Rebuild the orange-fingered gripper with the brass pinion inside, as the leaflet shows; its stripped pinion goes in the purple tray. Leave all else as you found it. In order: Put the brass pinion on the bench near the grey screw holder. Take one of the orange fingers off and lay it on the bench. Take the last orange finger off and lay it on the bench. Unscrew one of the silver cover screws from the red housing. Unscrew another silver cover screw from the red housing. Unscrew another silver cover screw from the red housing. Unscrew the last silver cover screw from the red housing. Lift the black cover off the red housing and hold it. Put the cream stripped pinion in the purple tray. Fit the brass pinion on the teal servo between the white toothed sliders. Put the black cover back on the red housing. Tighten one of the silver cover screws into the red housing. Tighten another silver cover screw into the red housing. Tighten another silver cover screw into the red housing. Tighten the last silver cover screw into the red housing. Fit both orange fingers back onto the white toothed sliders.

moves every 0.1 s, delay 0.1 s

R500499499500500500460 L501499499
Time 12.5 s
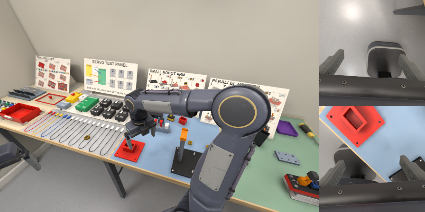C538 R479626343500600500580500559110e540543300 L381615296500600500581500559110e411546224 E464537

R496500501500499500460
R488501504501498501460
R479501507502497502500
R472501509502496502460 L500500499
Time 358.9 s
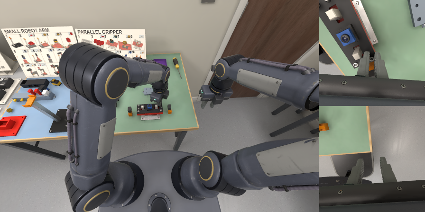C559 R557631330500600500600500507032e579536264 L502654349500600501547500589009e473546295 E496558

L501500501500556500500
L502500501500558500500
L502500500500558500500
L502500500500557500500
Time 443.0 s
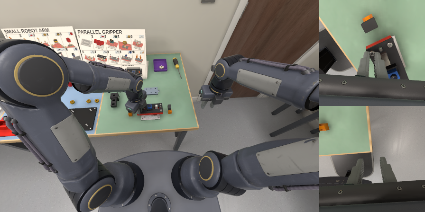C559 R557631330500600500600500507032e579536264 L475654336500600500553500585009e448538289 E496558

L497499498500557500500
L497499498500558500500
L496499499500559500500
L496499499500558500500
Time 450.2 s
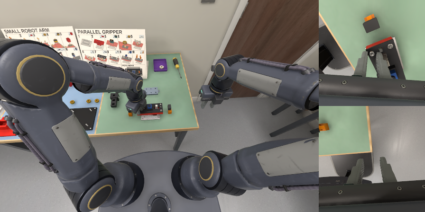C559 R557631330500600500600500507032e579536264 L475654337500600500540500592016e449538289 E496558

L500499499500501500490
hold
hold
hold
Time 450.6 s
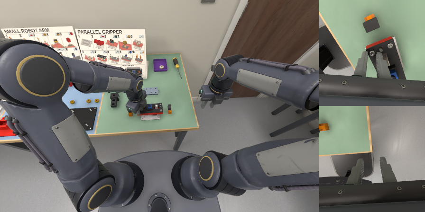C559 R557631330500600500600500507032e579536264 L475654337500600500541500591016e449538289 E496558

hold
hold
L499499499501504500500
L498499498501524500500
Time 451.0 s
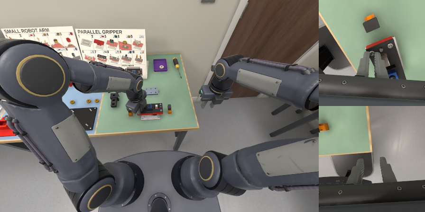C559 R557631330500600500600500507032e579536264 L475654337500600500541500591010e449538289 E496558

L497499497500546500500
L497499497500556500500
L497499498500557500500
L496499498500559500500
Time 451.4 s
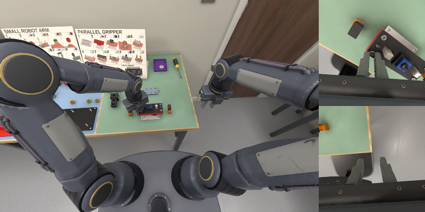C559 R557631330500600500600500507032e579536264 L474654336500600500589500547010e444539290 E496558

L496499499500558500500
L496499499500560500500
L496499500500559500500
L497499501500557500500
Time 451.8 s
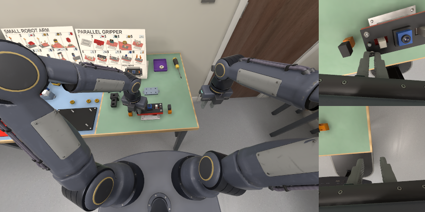C559 R557631330500600500600500507032e579536264 L473654336501600500593499463010e437541292 E496558

L497499501501555501500
L498499500501535500500
hold
hold
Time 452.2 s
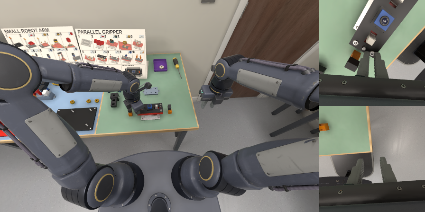C559 R557631330500600500600500507032e579536264 L472654336501600500553500415010e431543294 E496558

hold
L499499499500500501510
L499499499500500501506
L499499499500499500500
hold
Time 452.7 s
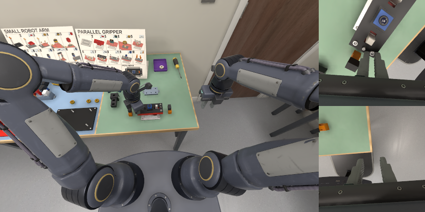C559 R557631330500600500600500507032e579536264 L472654336500600500552500415014e431543294 E496558

L501500499500487500500
L502500498500464500500
L503499497500448500500
L502499497500442500500
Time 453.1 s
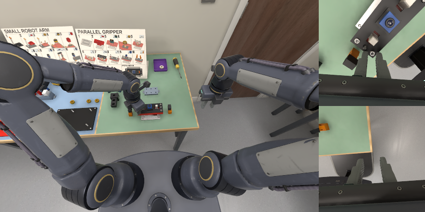C559 R557631330500600500600500507032e579536264 L472654336500600500571500430016e433542293 E496558

L502500498500441500500
L503500499500441500500
L503499500500442500500
L502499500500442500500
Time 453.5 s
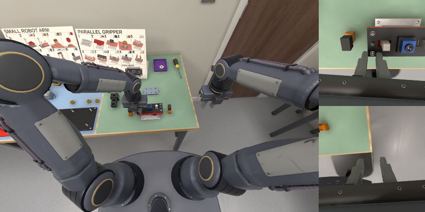C559 R557631330500600500600500507032e579536264 L474654336500600500600500509016e440540291 E496558

L502499501500441500500
L502499501500441500500
L502499501501453500500
L501500500501477500500
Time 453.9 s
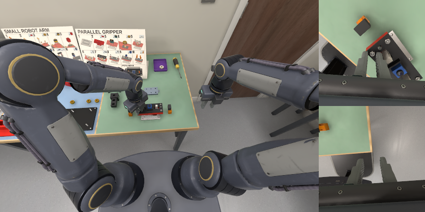C559 R557631330500600500600500507032e579536264 L475654336500600500558500581016e448539289 E496558

L499500499
hold
hold
L500499499500501499491
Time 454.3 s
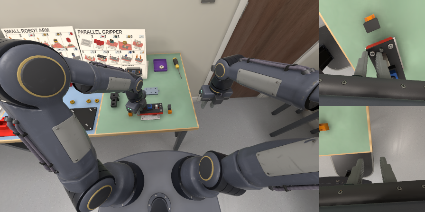C559 R557631330500600500600500507032e579536264 L475654336500600500540500592016e450538289 E496558

hold
L500500499500500500500
hold
hold
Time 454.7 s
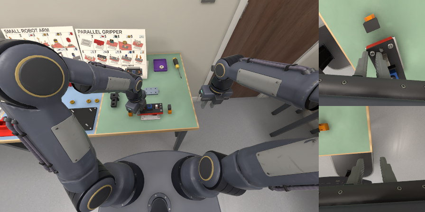C559 R557631330500600500600500507032e579536264 L475654337500600500541499591010e449538289 E496558

hold
L499500498500513500500
L498500497500536500500
L497500497500553500500
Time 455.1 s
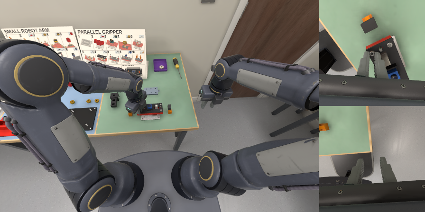C559 R557631330500600500600500507032e579536264 L475654336500600501553499585009e449538289 E496558

L497500497500559500500
L496500498500558500500
L496500498500559501500
L496500499500559501500
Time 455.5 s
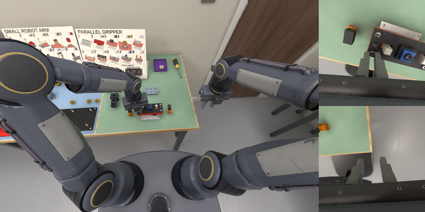C559 R557631330500600500600500507032e579536264 L474654336501600500599499517009e441540291 E496558

L496500499500559500500
L496500500500559500500
L497500501500558500500
L497500501500545501500
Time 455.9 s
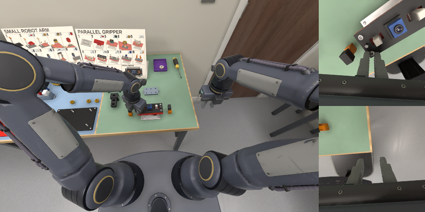C559 R557631330500600500600500507032e579536264 L473654336501600500576500434009e435542293 E496558

L498500500500521501500
L499500499500506500500
L499500499500500500500
hold
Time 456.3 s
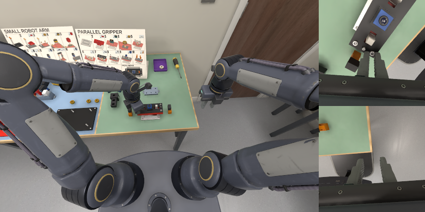C559 R557631330500600500600500507032e579536264 L472654336501600500552500415009e432543294 E496558

L499500499500499500507
hold
hold
hold
hold
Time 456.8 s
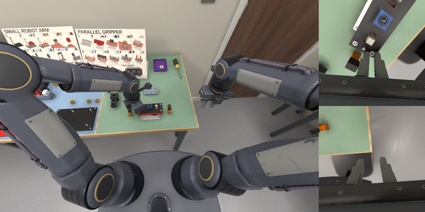C559 R557631330500600500600500507032e579536264 L472654336501600500552500415011e431543294 E496558

hold
L501499499500487500500
L502499498500464500500
L502499498500447500500
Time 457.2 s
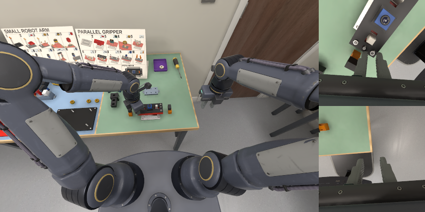C559 R557631330500600500600500507032e579536264 L472654336500600500559500419016e432543294 E496558

L503499498500442500500
L503499498500442500500
L503499499500441500500
L502500499500442500500
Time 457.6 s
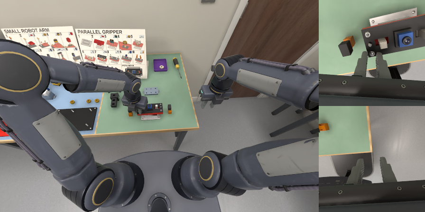C559 R557631330500600500600500507032e579536264 L473654336500600500599500487016e439540291 E496558

L502500500500441500500
L502499501500442500500e514498497
L502499502500441500500
L501500501500454499500
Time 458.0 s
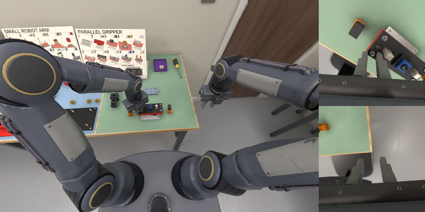C559 R557631330500600500600500507032e579536264 L474654336500600500575500566016e446539290 E496558

L501500500500477499500
L500499499500494500500
hold
hold
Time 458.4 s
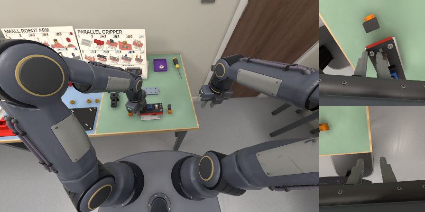C559 R557631330500600500600500507032e579536264 L475654337500600500541500591016e449538289 E496558

L499500499500500500490
hold
hold
L500499499
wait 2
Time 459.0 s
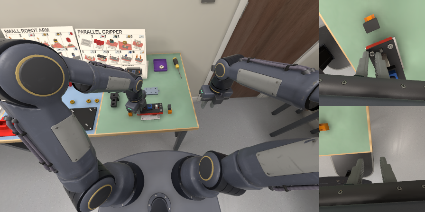C559 R557631330500600500600500507032e579536264 L475654337500600500541500591010e449538289 E496558

L500499498501513500500
L499499497501536500500
L498500497500552500500
L497499497500558500500
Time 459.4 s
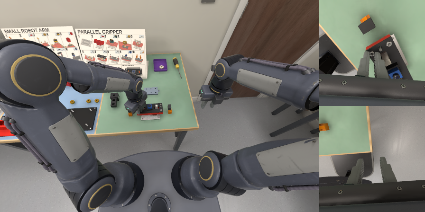C559 R557631330500600500600500507032e579536264 L475654336500600501561500579009e447539289 E496558

L497499497500559500500
L497499498500558500500
L497499498500559500500
L497500499500559501500
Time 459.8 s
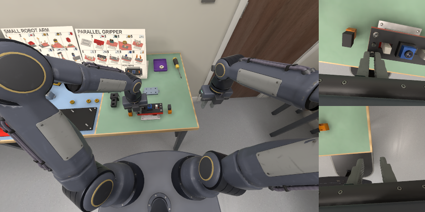C559 R557631330500600500600500507032e579536264 L474654336500600501599500516009e439540291 E496558

L497500500500559501500
L497500500500558500500
L497500500500545500500
L498499500500523500500
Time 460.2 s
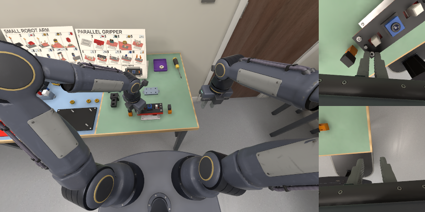C559 R557631330500600500600500507032e579536264 L473654336500600501569500428009e433542293 E496558

hold
L499499499500500501500
hold
hold
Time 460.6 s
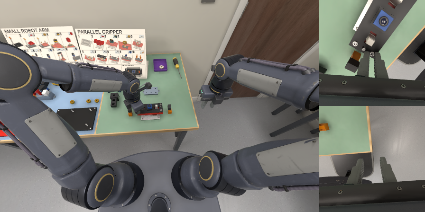C559 R557631330500600500600500507032e579536264 L472654336500600501553500415009e431543294 E496558

L499499499500499500507
hold
hold
hold
L500500499500487500500
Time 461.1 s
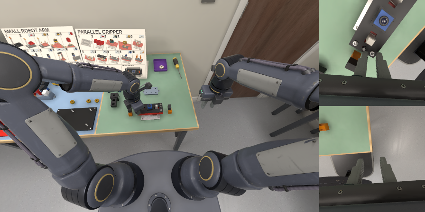C559 R557631330500600500600500507032e579536264 L472654336500600500553500415016e431543294 E496558

L501500498500464500500
L503499498500448500500
L503499498500442500500
L503499498500441500500
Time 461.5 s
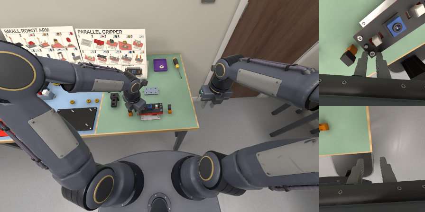C559 R557631330500600500600500507032e579536264 L473654336500600500585500447016e435542293 E496558

L503500499500441500500
L502500500500442499500
L502499500500441499500
L502499500500441500500
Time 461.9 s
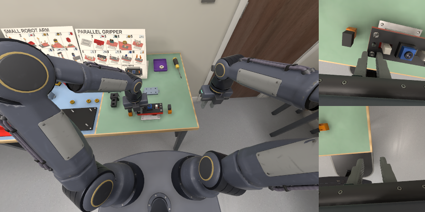C559 R557631330500600500600500507032e579536264 L474654336500600500596500529016e442540291 E496558

L502499501500441500500
L501500501500454500500
L501500500500477500500
hold
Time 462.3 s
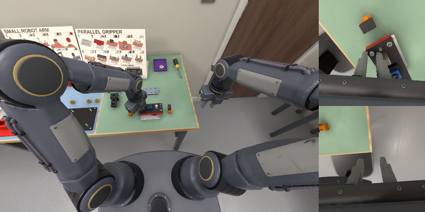C559 R557631330500600500600500507032e579536264 L475654337500600500546500589016e449538289 E496558

hold
L499499499
L499499499500500500490
hold
hold
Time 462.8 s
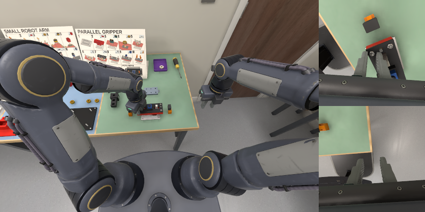C559 R557631330500600500600500507032e579536264 L475654337500600500540500591016e450538289 E496558

hold
hold
hold
L499499499501513500500
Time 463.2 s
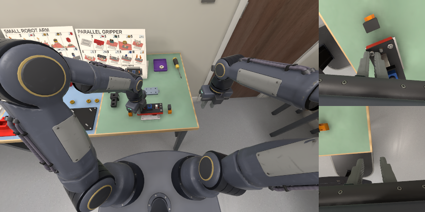C559 R557631330500600500600500507032e579536264 L475654337500600500540500591009e450538289 E496558

L499499498501536500500
L498499497500552500500
L497499498500557500500
L497499498500559500500
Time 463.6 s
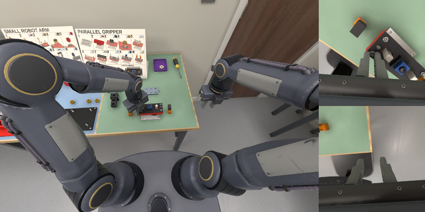C559 R557631330500600500600500507032e579536264 L474654336500600500583500556009e446539290 E496558

L497499499500559500500
L497499499500559500500
L497499500500558500500
L497499501500558500500
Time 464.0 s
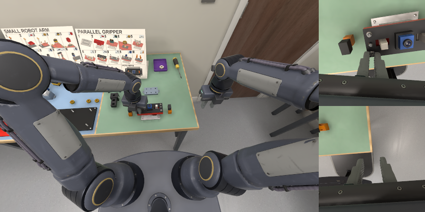C559 R557631330500600500600500507032e579536264 L473654336500600500596500473009e438541292 E496558

L497499501501558500500
L498499501501547500500
L499499500500523500500
L499499500500506500500
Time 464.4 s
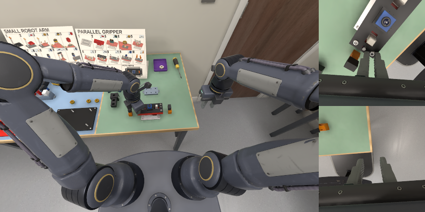C559 R557631330500600500600500507032e579536264 L472654336500600500554500416009e432543294 E496558

hold
hold
L499499499500499500510
L499499499500499500507
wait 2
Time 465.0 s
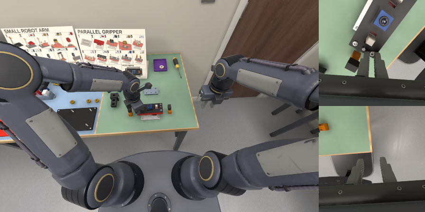C559 R557631330500600500600500507032e579536264 L472654336501600500553499415009e432543294 E496558

hold
L500500499
L501500499500487500500
L502500498500464500500
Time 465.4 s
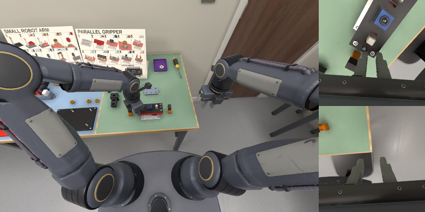C559 R557631330500600500600500507032e579536264 L472654336500600500555500416016e432543294 E496558

L502499498500448500500e511495497
L502499497500442500500
L502499498500441500500
L503500499500441500500
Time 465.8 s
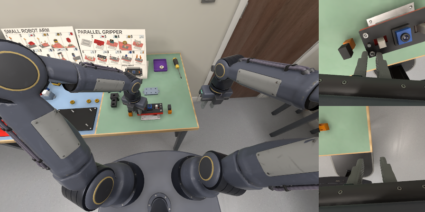C559 R557631330500600500600500507032e579536264 L473654336500600500597500476016e436541293 E496558

L503500500500441500500
L502499500500443500500
L502499501500441500500
L502499501500442500500
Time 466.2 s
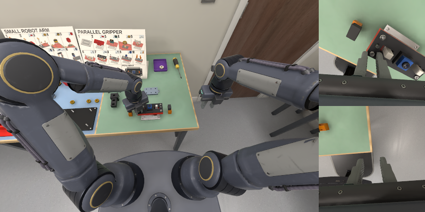C559 R557631330500600500600500507032e579536264 L474654336500600500581500558016e444539291 E496558

L502500501500453500500
L500500500500477500500
L499499499500494500500
L499499499
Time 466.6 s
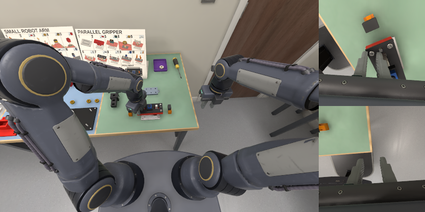C559 R557631330500600500600500507032e579536264 L475654337500600500541500591016e449539289 E496558

hold
L500500499500501500490
hold
hold
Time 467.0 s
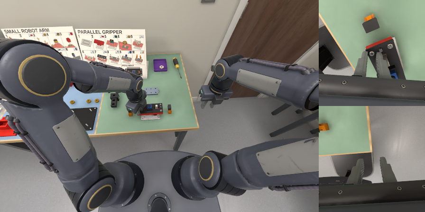C559 R557631330500600500600500507032e579536264 L475654337500600500541500591016e449539289 E496558

hold
hold
hold
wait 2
L500499499501512500500
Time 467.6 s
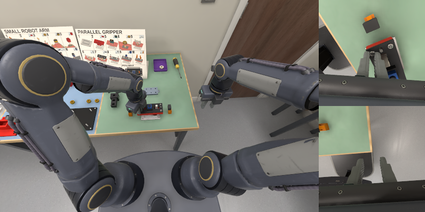C559 R557631330500600500600500507032e579536264 L475654337500600500541500591009e449539289 E496558

L499499498501535500500
L498499497500552500500
L498499497500558500500
L497499498500559500500
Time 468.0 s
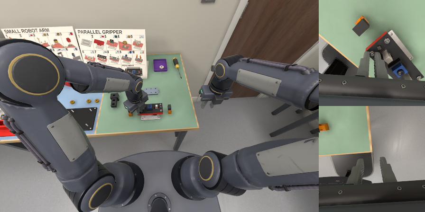C559 R557631330500600500600500507032e579536264 L475654336500600500576500565009e446539290 E496558

L497499499500559500500
L497499499500559500500
L497499500500559500500
L497499500500558500500
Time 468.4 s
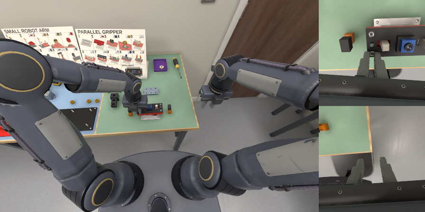C559 R557631330500600500600500507032e579536264 L473654336500600500599500484009e438541292 E496558

L498499501500559500500
L498499501500546500500
L499499500500522500500
L500499500500506500500
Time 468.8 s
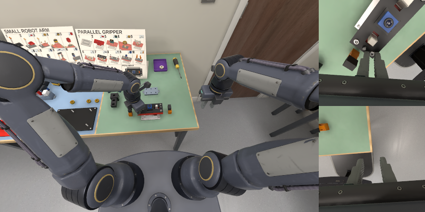C559 R557631330500600500600500507032e579536264 L472654336500600500557500418009e432543294 E496558

hold
hold
L500499499501500500507
hold
